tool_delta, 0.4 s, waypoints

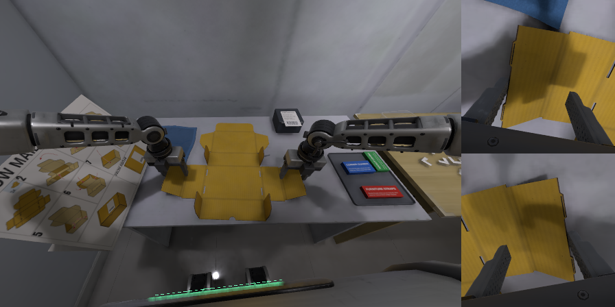R 229 487 296, -5 100 0, 100 5 -4, 72. L -207 487 310, 5 100 0, 100 -5 -3, 73. Base. Head -5 50. Camera 543, 0 77 64, 100 0 0

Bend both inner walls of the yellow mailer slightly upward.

R500466479502500499498 L499535480497500501498 B500500500 E500499
